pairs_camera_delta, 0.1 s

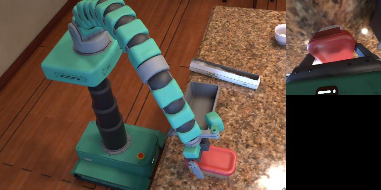R 212 228 1109, 42 69 59, 32 -72 62, 110. Camera 1021, -11 -68 -73

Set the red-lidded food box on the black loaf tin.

position x=+0 y=+0 z=+0 rotation rx=+0.0 ry=+0.0 rz=+0.0 grip=-40
